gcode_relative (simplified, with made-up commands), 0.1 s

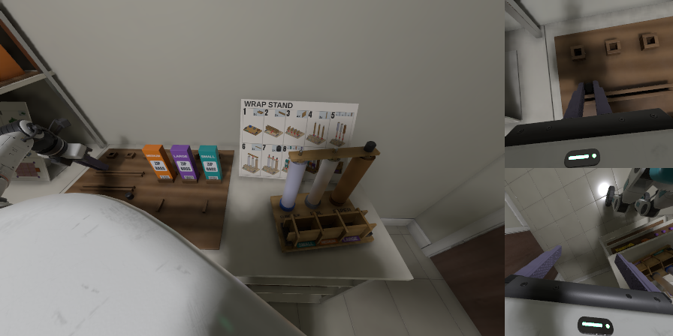R 340 -390 311, 0 0 -100, 0 100 0, 128. L 199 853 28, 35 22 -91, 54 -84 0, 21. Base. Head 34 45. Camera 137 45 525, 59 39 -71, 56 -83 0

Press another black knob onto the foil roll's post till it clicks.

T2 G91 G1 X0.6 Y-0.8 Z11.0 A0.0 B0.0 C0.0 S0.0
